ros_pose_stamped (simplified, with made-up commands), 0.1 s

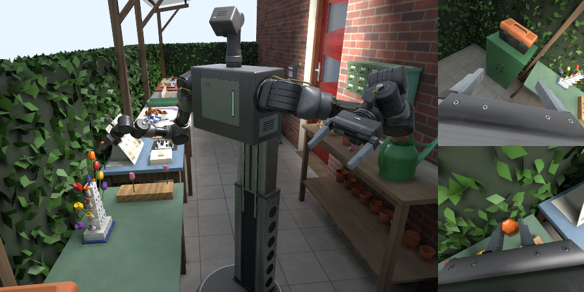R 371 -661 358, 36 -67 -65, -84 -54 8, 30. L 251 524 618, 81 -23 -54, -21 -97 10, 110. Base. Camera 900 811 890, -64 -68 -35, -72 69 -2
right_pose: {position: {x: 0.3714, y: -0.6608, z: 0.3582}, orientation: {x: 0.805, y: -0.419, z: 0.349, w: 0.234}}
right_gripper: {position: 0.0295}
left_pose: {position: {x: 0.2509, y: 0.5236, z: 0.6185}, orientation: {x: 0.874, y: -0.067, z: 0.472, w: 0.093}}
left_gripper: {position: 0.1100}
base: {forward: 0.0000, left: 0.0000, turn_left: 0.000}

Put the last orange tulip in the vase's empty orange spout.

right_pose: {position: {x: 0.4185, y: -0.6346, z: 0.3879}, orientation: {x: 0.833, y: -0.345, z: 0.368, w: 0.227}}
right_gripper: {position: 0.0000}
left_pose: {position: {x: 0.2512, y: 0.5242, z: 0.6182}, orientation: {x: 0.874, y: -0.067, z: 0.472, w: 0.093}}
base: {forward: 0.0001, left: 0.0000, turn_left: 0.000}
